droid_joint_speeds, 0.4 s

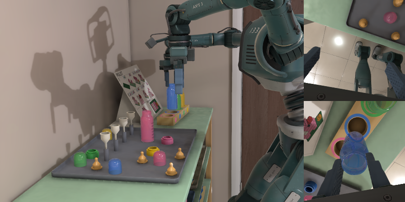R joints 94 76 -95 87 -89 89 -114, 442 -487 192, 0 1 -100, -82 -57 -1, 39. L joints -30 123 39 121 117 -79 48, 367 273 294, 0 0 -100, 0 -100 0, 110. Torso joints 387. Base. Camera 314 1415 468, 12 -98 -19, -99 -11 -3

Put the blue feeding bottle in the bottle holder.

[-0.06, -0.01, 0.00, -0.25, 0.00, -0.05, -0.24, 0.69, 0.00, 0.00, 0.00, 0.00, 0.00, 0.00, 0.00, 0.00, 0.000, 0.000, 0.000, 0.000]
